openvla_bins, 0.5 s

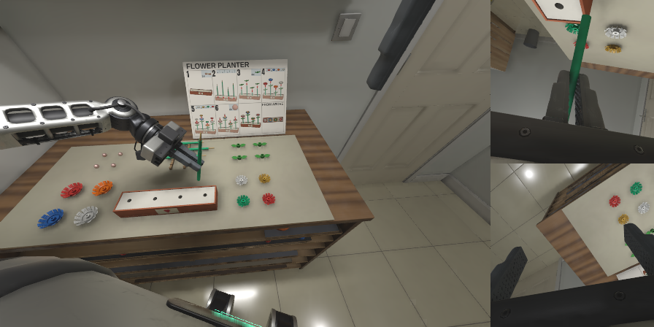R 191 -76 150, 0 68 74, -97 -19 17, 110. L -129 2 442, 78 57 26, 27 -68 68, 8. Base. Camera 468, 0 -68 -74

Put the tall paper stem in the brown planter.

128 128 128 128 128 128 255 132 155 117 123 166 105 0 128 128 128
